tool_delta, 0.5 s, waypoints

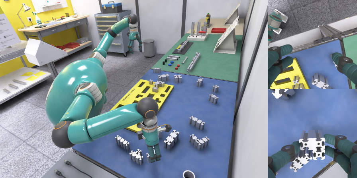R 11 580 406, 1 100 -1, 25 -1 -97, 35, tips 0 -26 145, 12 26 146, -12 26 146. L -31 445 1251, 0 100 0, 78 1 63, 67, tips 0 43 145, 12 -41 147, -12 -41 147. Base. Camera 655, -6 55 84, 99 11 0

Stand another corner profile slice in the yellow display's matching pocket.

R524358477501499417486t500515496i500489497m500488497 L500500500500500500501t500501500i500500500m500499500 B500500500
